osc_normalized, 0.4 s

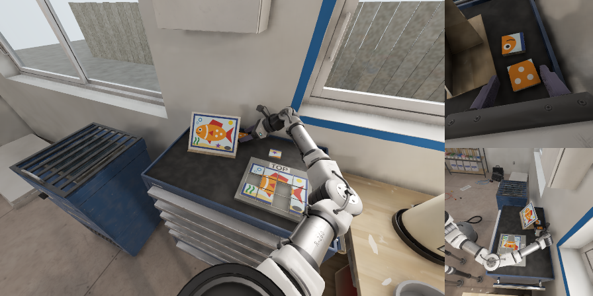R 909 -17 982, 21 74 -64, 96 -28 0, 74. Base. Camera 253 11 1468, 74 9 -66, 13 -99 0

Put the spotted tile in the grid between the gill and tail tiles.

[0.000, -0.001, -0.003, 0.003, 0.000, 0.000, 0.82, 0.000, 0.000, 0.000]
